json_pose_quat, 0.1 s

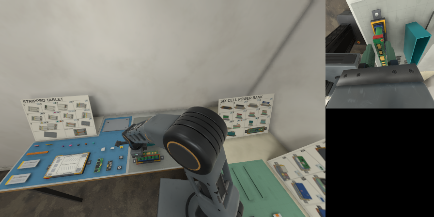R 283 321 926, 0 -3 -100, 98 19 -1, 29. Base. Camera 22 173 1530, 72 6 -69, 8 -100 0
{"arm": {"position": [0.283, 0.321, 0.926], "rotation": [0.009, 0.635, 0.772, -0.014], "gripper": 0.029}, "base": [0.000, 0.000, 0.000]}

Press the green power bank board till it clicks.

{"arm": {"position": [0.288, 0.295, 0.927], "rotation": [0.003, 0.635, 0.773, -0.001]}}
